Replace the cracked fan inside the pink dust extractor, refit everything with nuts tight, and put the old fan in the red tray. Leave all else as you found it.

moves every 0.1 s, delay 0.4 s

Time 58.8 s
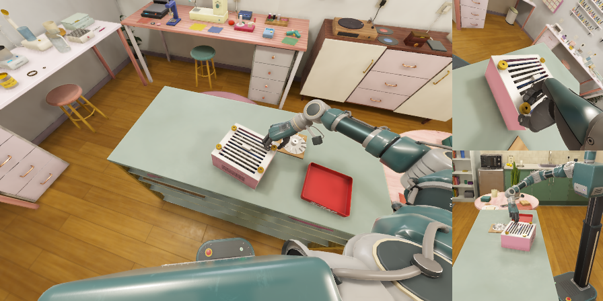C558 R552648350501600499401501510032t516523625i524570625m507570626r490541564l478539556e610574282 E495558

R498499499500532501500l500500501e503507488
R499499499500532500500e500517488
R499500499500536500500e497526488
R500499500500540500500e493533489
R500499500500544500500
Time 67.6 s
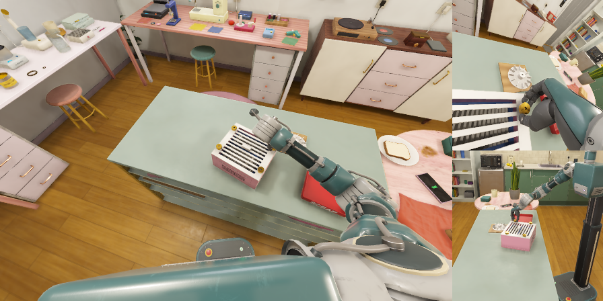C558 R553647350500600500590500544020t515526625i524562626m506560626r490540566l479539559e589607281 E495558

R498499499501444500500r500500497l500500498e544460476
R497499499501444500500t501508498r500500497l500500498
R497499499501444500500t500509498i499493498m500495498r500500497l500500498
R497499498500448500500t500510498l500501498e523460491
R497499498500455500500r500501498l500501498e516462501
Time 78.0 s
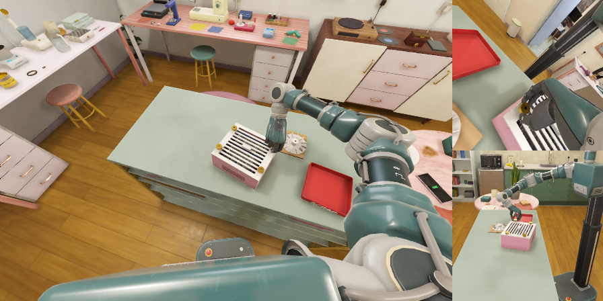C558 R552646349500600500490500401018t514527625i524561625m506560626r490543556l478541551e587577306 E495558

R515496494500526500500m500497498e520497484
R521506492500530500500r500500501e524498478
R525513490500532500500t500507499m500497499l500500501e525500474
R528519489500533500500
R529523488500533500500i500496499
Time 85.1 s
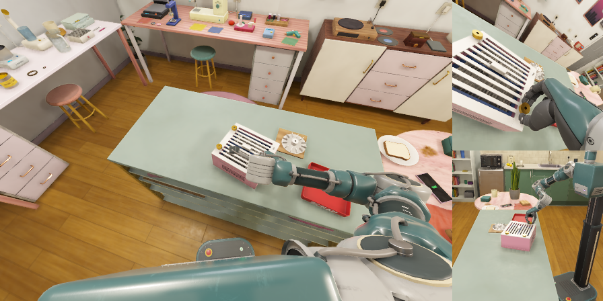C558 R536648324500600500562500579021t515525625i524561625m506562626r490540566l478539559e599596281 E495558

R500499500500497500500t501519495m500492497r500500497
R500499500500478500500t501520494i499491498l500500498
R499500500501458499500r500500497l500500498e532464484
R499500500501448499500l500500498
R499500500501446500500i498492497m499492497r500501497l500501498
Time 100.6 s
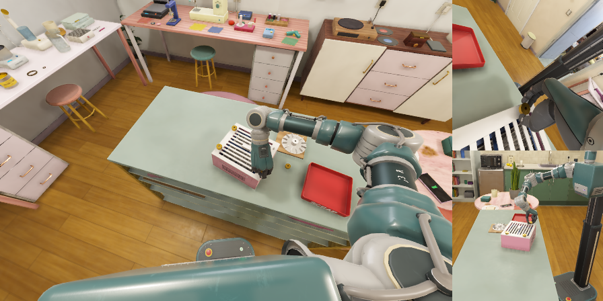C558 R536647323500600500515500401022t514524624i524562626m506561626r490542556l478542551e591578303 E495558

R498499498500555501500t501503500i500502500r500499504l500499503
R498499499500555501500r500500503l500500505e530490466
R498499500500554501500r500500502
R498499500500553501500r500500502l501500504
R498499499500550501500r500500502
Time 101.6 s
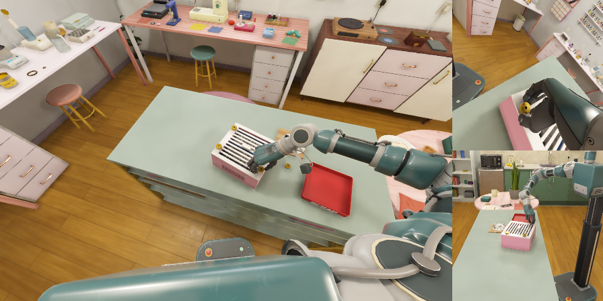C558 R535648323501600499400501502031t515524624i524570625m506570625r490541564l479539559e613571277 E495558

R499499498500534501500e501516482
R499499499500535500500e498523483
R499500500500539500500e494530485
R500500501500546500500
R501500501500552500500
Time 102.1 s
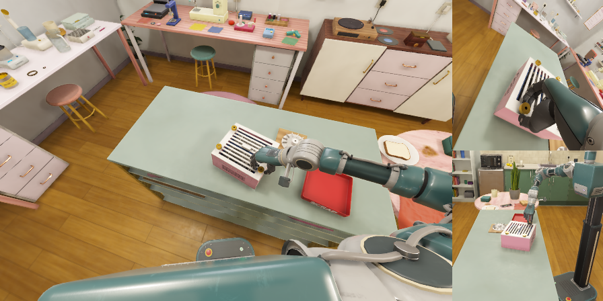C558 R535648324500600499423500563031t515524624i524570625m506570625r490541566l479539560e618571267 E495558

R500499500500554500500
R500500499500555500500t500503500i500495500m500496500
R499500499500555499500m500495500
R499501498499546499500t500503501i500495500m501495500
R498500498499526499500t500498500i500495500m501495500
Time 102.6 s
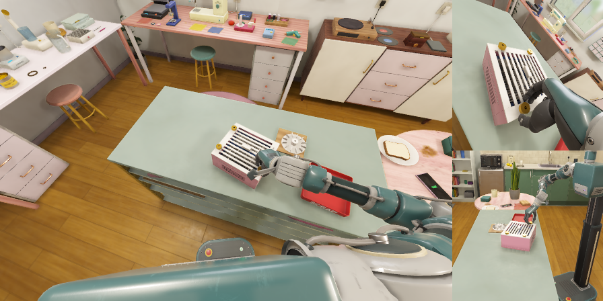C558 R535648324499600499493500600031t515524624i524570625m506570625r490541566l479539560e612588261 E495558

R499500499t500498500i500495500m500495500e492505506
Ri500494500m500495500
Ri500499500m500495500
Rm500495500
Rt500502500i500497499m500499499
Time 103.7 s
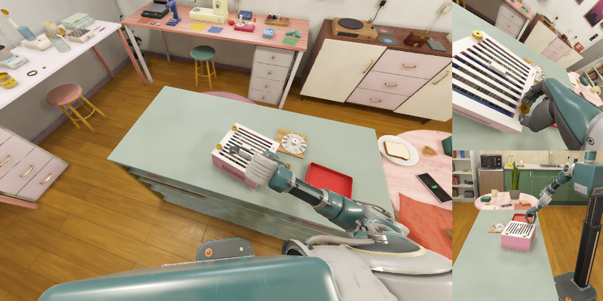C558 R536648324500600500554500584019t515525624i524560626m507559625r490541565l479539559e597608264 E495558

R497500497500449500500t501510498i499492498r500500497l500500498
R498500497500455500500l500500498
R498500497500459501500m500494498r500500497l500500498e509468510
R498500497500462501500l500501498e505471516
R499500497500465500500
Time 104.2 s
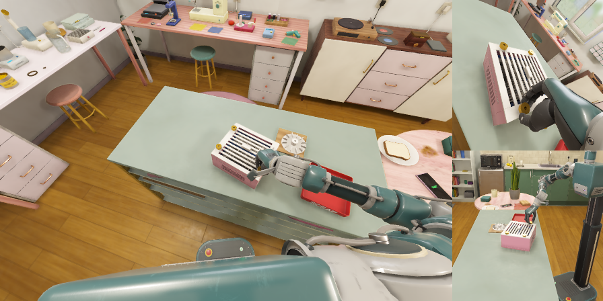C558 R535648324501600500471501596018t515527624i524561626m506559625r490540561l479540555e613586261 E495558

R499500497500467500500r499501499l500501499
R499500497500465500500
R499500497500461500500
R499500497500458499500i498491497r500501499l500501499
R500500497500453499500e484512527
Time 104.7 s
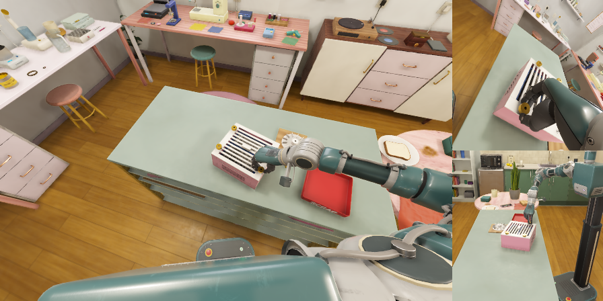C558 R535648324501600500411501545018t515527624i525560626m506559625r491540558l479541552e617571268 E495558

R500500497499449499500
R500500498499447499500r500502499
R500500498500446499500
R500500498500446499500t502506498i498494498m500496498
R500500498500447499500t502508498i498493498e471500535
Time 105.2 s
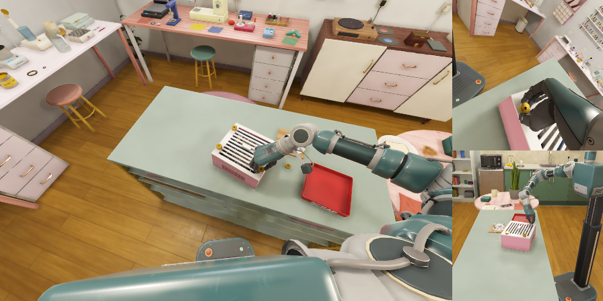C558 R535647323500600501402500480018t515527624i524560626m506559625r490542556l478542551e612575277 E495558

R501500499500447499500t502510498
R501499500501448499500t501507499i499495498m500498499
R500499500501464499500t500503499i500498499m500499499
R500500500500484499500t500499500i500499500m500499500
R500500499500496500500t500498500i499500500m500501500
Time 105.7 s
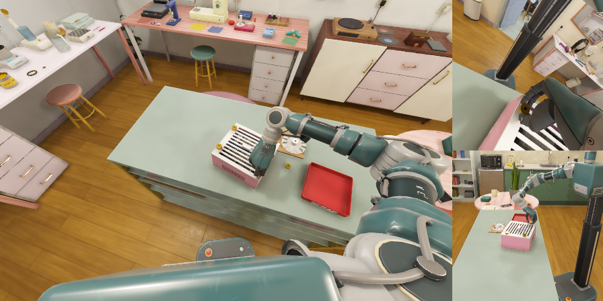C558 R535647323499600500472500404019t515526624i524560626m506559625r490543556l478542551e595580298 E495558

R500500499500501500500t500498500i500501500m500501500
R499500500501518500500t500497500i500502500m500502500e508498494
R498500499500539500500t500495500i500505500m500504500
R498499499500551500500t500497500i500508499m500510499r500499502l500499501
R498499499500554501500t500500501i500506499r500498506l501498505
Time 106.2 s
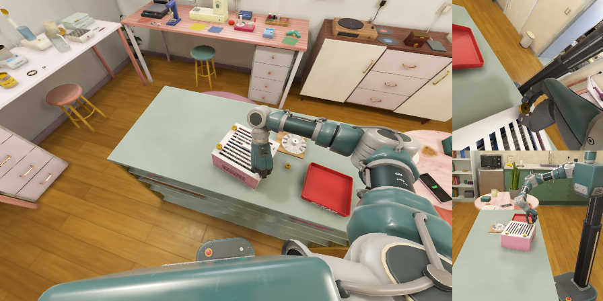C558 R536647323500600499516499401021t515525624i524562626m506560625r490543556l478542551e591580302 E495558

R498499499500554501500t500503500m500504500r500498504l500498504e530493468
R498499499500554501500r500498506l501498506
R498499500500555501500r500499505
R499499500500554501500r500499505l501500504
R499499500500551501500r500500502
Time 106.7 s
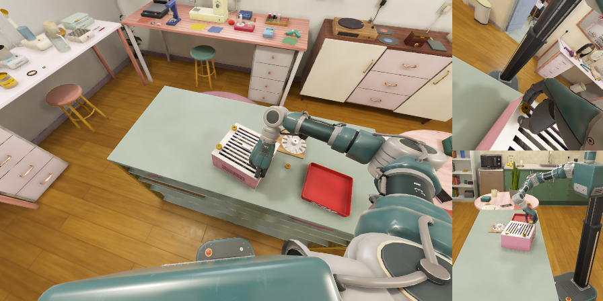C558 R535647323500600500452500412034t515521624i524569625m507570625r490542558l478541553e600580293 E495558

R499499500501548501500r500500501l500500501e518482473
R498499500501544501500
R498498499500539501500
R498499498500536501500e506501482
R498499498500535501500e504511480
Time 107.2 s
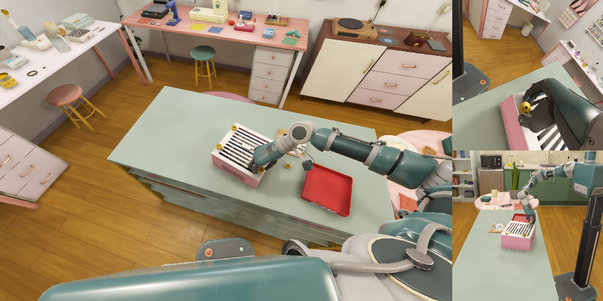C558 R535648324501600499400501499032t515523624i524570625m507570625r490540566l479539560e615572273 E495558

R498499498500535501500e501519480
R499499500500536500500e498523483
R500500500500541500500
R500500501500547500500
R500499501501552500500
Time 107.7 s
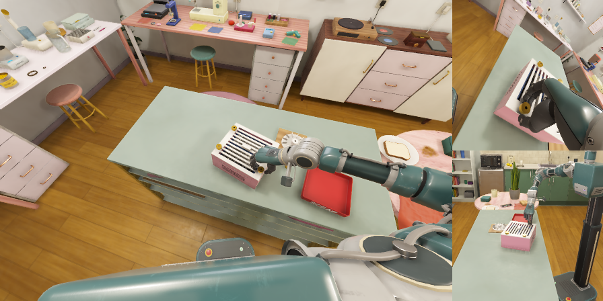C558 R535648324500600499423501564032t515523624i524570625m507570625r490540566l479539560e617574264 E495558

R500499500500554500500
R500499499500554500500t500504500i500496500m500495500
R499500499499554499500e451555511
R499500499499545499500t500504500i500496500m500495500
R498500499499524499500t500499500i500496500m500495500
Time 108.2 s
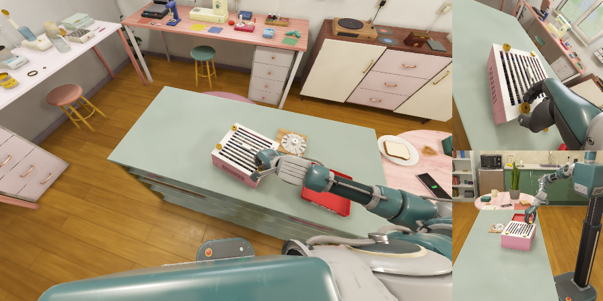C558 R535648324499600500495500600032t515523624i524570625m506570625r490540566l479539560e608596261 E495558

R499500499499507499500i500496500m500495500
R500500499500501499500i500496500m500495500
Ri500496500m500495500
Ri500496500m500495500
Rt500502500i500499500m500499499
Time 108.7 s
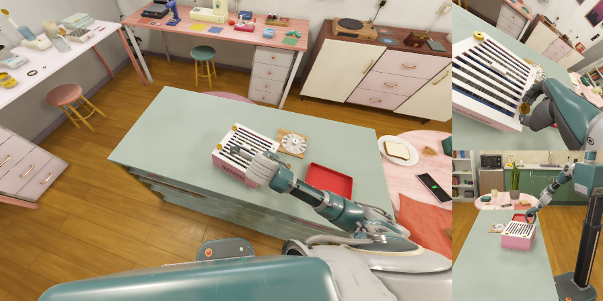C558 R536647324499600500561501579023t515526624i524565625m506563625r490540566l479539560e592613264 E495558

R497500499500490500500t500507499i499498499m500498498r500500499l500500499
R497500499500470499500t501511497i499496498m499496497r500500497l501500497
R497499499500454499500t501511497i499495498m499494497
R497499499500448500500t501510498r500500497l501501497e549444492
R497499498500447500500i499494498m500494498r500500497l501500497
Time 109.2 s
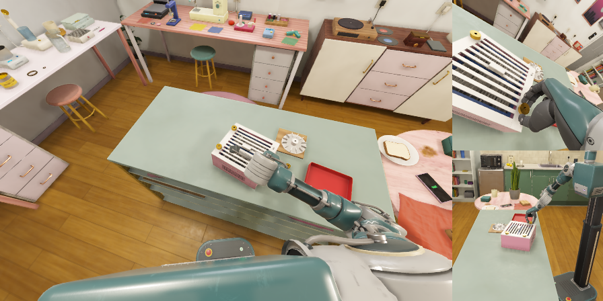C558 R535648324500600500558500582020t515525624i524561626m507559625r490540566l479539559e593612264 E495558

R497499498500447500500r500500497l500500498
R497499498500450501500r500500497l500500498
R498499497500455501500
R498499497501459501500r500501497l500501498e509466511
R498499497500463501500e505470516
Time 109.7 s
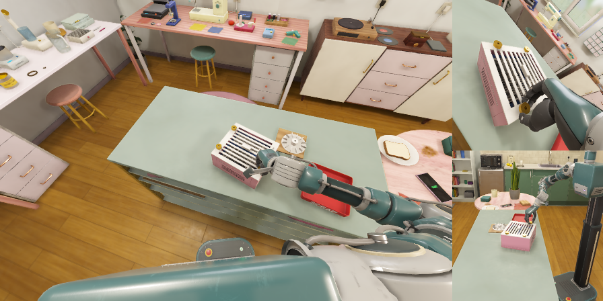C558 R535648324502600499481501598018t515527624i524562625m506559625r490540561l479539555e610592261 E495558

R499499498500466500500
R499500498500467500500r499501499l500501499
R499500498500465500500
R499499498500462500500
R499499498500458500500t500509498r500501499l500501499
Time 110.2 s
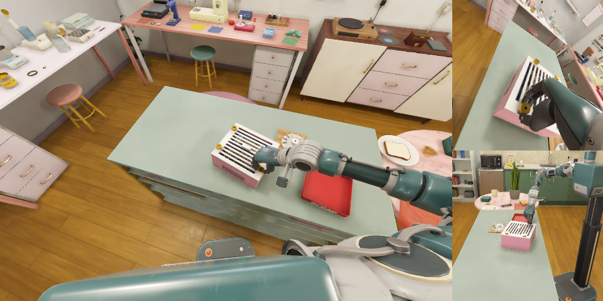C558 R535648324501600500414501552018t515527624i524562625m506559625r491541557l479540552e617572267 E495558

R499500498500453500500e484512527
R499500497500450499500
R500499497500448499500
R500499498500447499500
R500500498500447499500
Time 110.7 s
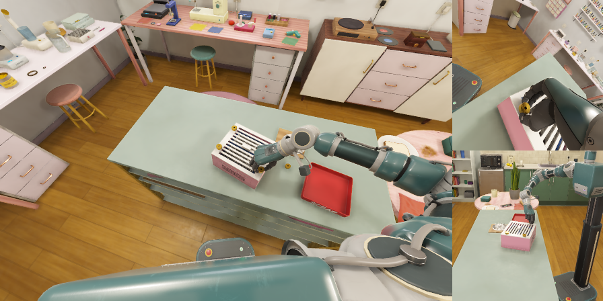C558 R535648324500600500402500481018t515527624i524562625m506559625r490542556l478542551e612576277 E495558

R500500498501448499500e472501534
R501499498501448499500
R501499499500451499500t500507498i499496499m500496498r500501500
R500500499500469499500t500502500i500499500m500499500
R500499500500488500500t500499500i500501500m500501500r500499500
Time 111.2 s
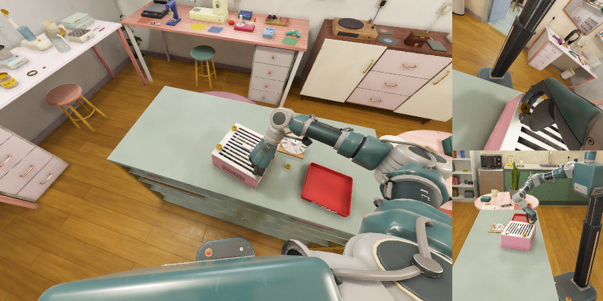C558 R535647323500600500460500408018t515527624i524561625m506559625r490542556l478542551e598581294 E495558

R500499499500497500500i500501500m500501500r500499500
R500500499500503500500t500498500i500502500m500502500
R499500499500521500500t500498500i500502500m500502500e510496493
R498500499500541500500t500496500i500505500m500506500r500500501l500499501
R499500499500551500500t500498500i500505500m500508500r500499504
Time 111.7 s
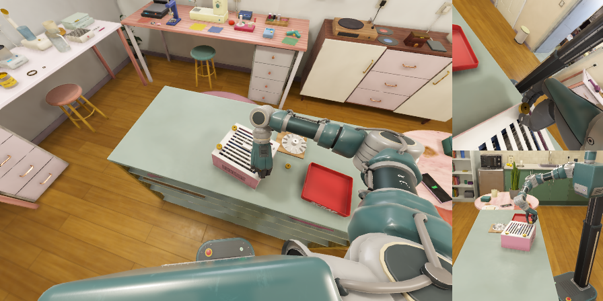C558 R535647323499600500507500400021t515525624i524563625m506560626r490542556l478542551e592581301 E495558

R499499499500553501500t500501500i500504500l501498505
R498499499500553501500t500501500r500499507l500499503
R498499499500553501500t500501500l501499505
R498499500500553501500r500500504l501499504e527485466
R498499500500552501500r500500502l501499504
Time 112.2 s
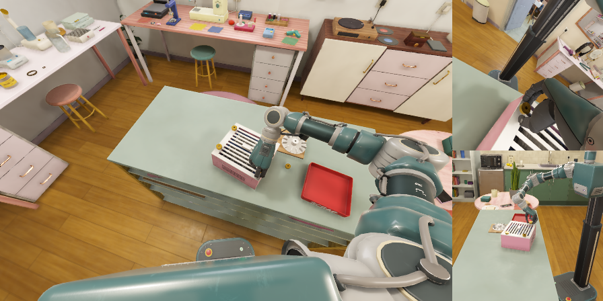C558 R535647323500600500450500413031t515522624i524568625m506568626r490541559l478541552e599580294 E495558

R498499500500548501500l500500502
R499499499500545501500r500500501l500500501
R499499499500541501500
R498499498501537501500
R498499498500535501500e505502483
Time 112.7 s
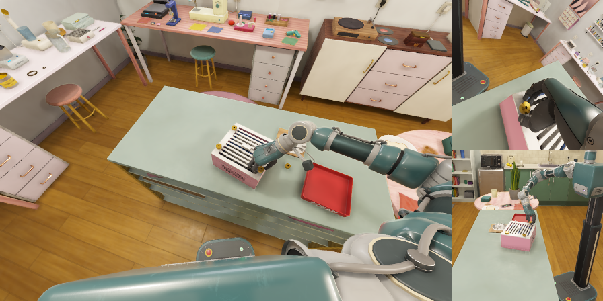C558 R535647324501600500400501490031t515523624i524569625m506570626r490540565l479539559e612574278 E495558

R498499499500536501500e502514481
R499500499500537500500e499524480
R499499500500539500500
R500499501500544500500
R500499501500549500500
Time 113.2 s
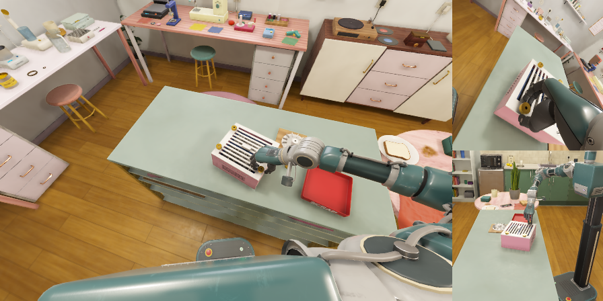C558 R535648324500600499423501563031t515523624i524569625m506570626r490540566l479539559e618573265 E495558

R500500500500553500500
R500500500500554500500t500502500i500499500m500497500
R500500499500553499500t500505500i500495500m500494500
R500500498499551499500t500505500
R499500498499536499500t501500500i500495500m500494500
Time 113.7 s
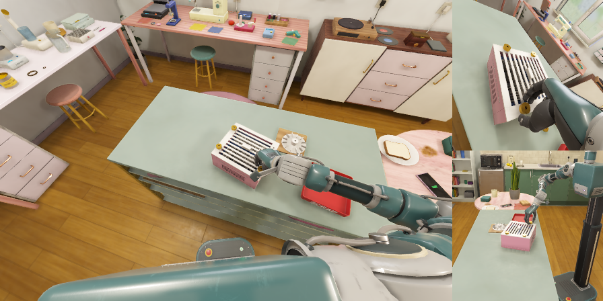C558 R535647324499600499495500600031t515523624i524569625m506570626r490540566l479539559e610592261 E495558

R499500499499516499500t500498500i500495500m500494500
R499500499499504499500i500495500m500494500
Ri500495500m500499499
Rt500505499i500499499m500498498
Rt501509499i499497499m500496498r500500498l500500499
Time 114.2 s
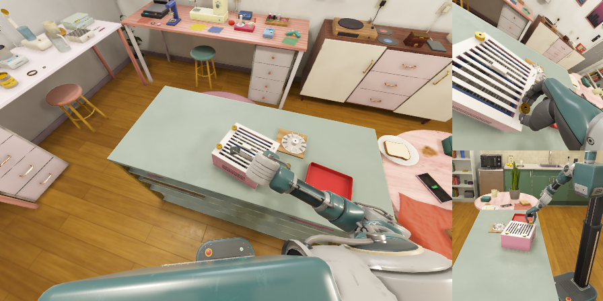C558 R536647324499600500561500579022t515525625i524563625m506562626r490540566l479539559e592613264 E495558

R498500499500498500500t501513497i499495498m500494498r500500497l500500497
R498499499501481500500t501509498l501500497
R498500499501460499500t501508498m500495498r500500497l501501497
R498500499500448499500r500500497
R498499499500444500500l500500498
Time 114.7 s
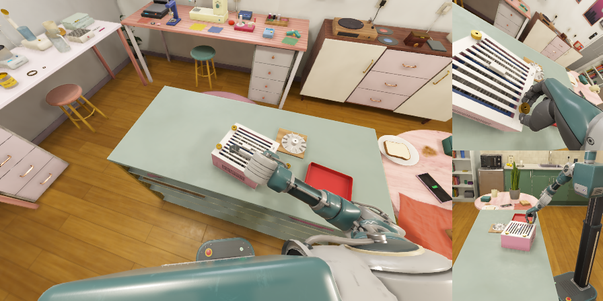C558 R535647324500600500562500579019t515527624i524562626m506560625r490540565l479539559e591614264 E495558

R497499498500444500500t499508498m500495498r500500497l500500498e540437496
R497500498500446500500
R498500498500452501500r500501497l500501498
R498499497500460501500
R499499498501465501500
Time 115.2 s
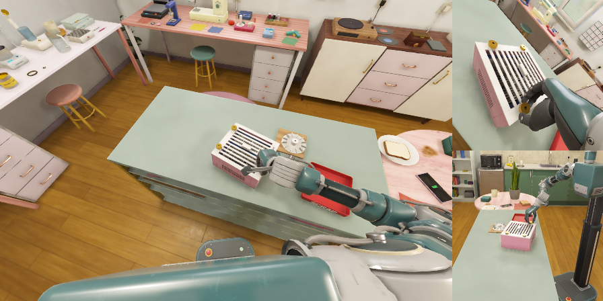C558 R535648324501600499477501597018t516527624i524562625m506560625r491540560l479540554e612589261 E495558

R499500498500466500500i499496499r499501499l500501499
R499500498500466500500
R499500498500465500500
R499500498500462500500r500501499
R499500498500456500500
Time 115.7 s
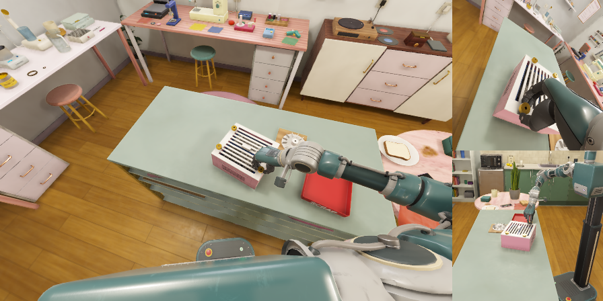C558 R535648324501600500417501556018t515527624i524561625m506560625r490541557l479541552e617575264 E495558

R499499498500456500500
R499499498501472500500
R499499498501489500500
R499498498
R499497499
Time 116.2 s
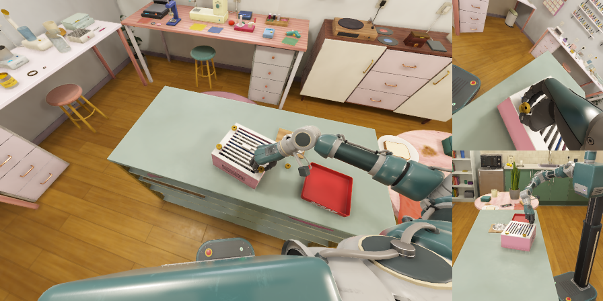C558 R535647324500600500400500494018t515527624i524562625m506560625r490542556l478542551e614578271 E495558

R499497499
R499497499
hold
hold
hold
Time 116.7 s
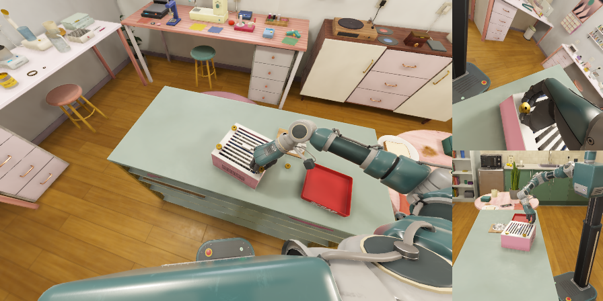C558 R535647323500600500403500477018t514527624i524561625m506560625r490542556l478542551e611580275 E495558

R499495499
R500490499t501506499m500495498r500501500e503492501
R505486499i499497499
R512486498500502500500t501505499
R523490496500503500500m500496498r500500501
R531494495500504500500l500500501
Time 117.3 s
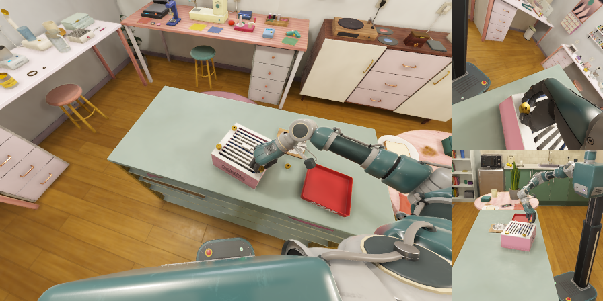C558 R535644323500600500403500477019t515527624i524561625m506560625r490543556l478542551e612578275 E495558

R535498496500505500500t500506499r500499501
R534501497500505499500m500497499
R529505497500505499500l501499501
R523508497500506500500
R520512497500506500500
